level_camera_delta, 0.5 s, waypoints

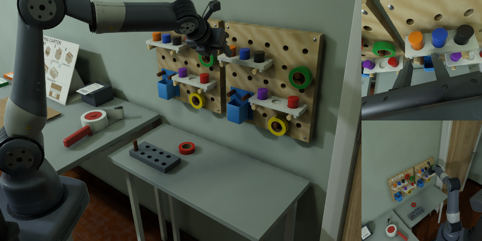R 96 365 1068, 47 66 59, 82 -9 -57, 40. Camera 793, -4 48 87, 100 8 0

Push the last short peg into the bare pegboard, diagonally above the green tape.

R404583528470468504490
